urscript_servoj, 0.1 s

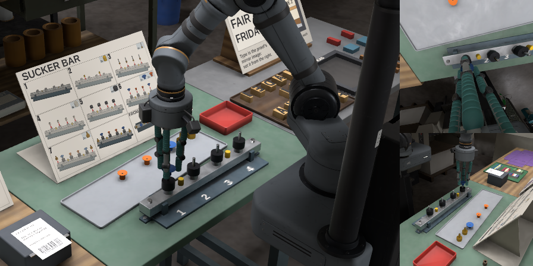R joints 33 -72 25 119 -11 41 -6, 441 111 120, 0 0 -100, 55 -84 0, 34. Torso joints 822. Camera -468 1064 1046, 55 -64 -53, -74 -67 5
servoj([0.5837, -1.2527, 0.4423, 2.0774, -0.1872, 0.7227, -0.0971])
rq_move(187)
set_torso([0.822])

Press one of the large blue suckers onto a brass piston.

servoj([0.5850, -1.2530, 0.4652, 2.0780, -0.1792, 0.6971, -0.0917])
rq_move(208)
